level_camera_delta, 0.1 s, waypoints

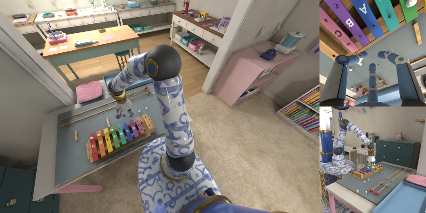R -217 620 401, -2 100 3, -80 -3 60, 30, tips 0 -23 146, 20 12 147, -20 11 146. Base. Camera 720, 0 80 60, 100 0 0

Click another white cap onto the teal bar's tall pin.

R534502540502504500501t500500500i500500500m500500500 B500499500
